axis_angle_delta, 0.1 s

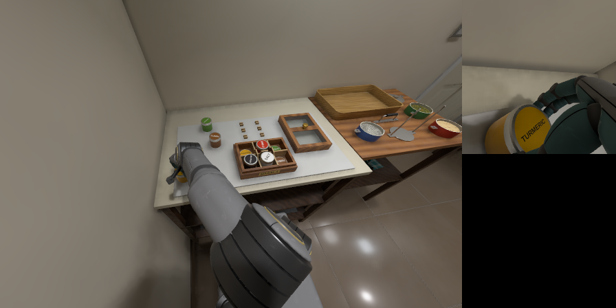R 378 283 66, 0 0 -100, 83 56 0, 51, tips 13 8 104, 20 71 105, 5 71 105. Base. Camera 14 146 587, 62 -11 -78, -18 -98 0

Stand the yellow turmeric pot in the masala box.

position: 0.5 -1.6 1.6; gripper: 3.6; thumb: 0.1 1.8 -0.2; index: -0.1 -1.0 -0.1; middle: 0.0 -0.9 -0.2
base: 0.0 0.0 0.0
